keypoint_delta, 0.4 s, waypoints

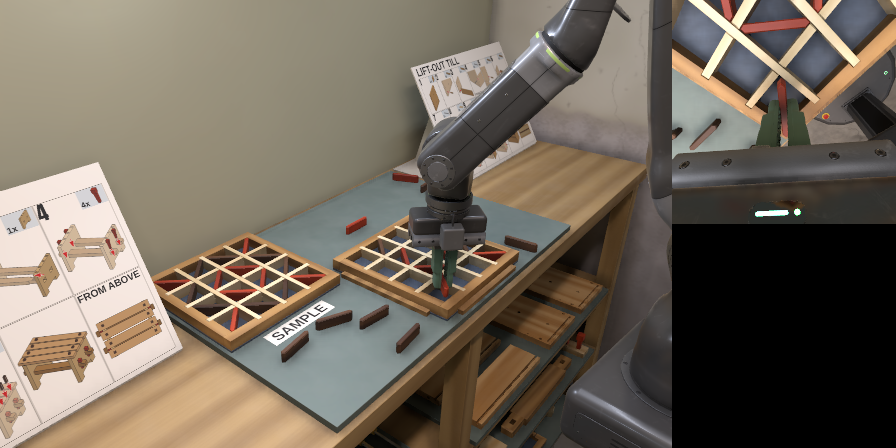R 165 518 813, 0 100 0, 100 0 6, 7. Base. Camera 575, -1 46 89, 100 1 0

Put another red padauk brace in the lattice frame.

R499500501506501500492501499
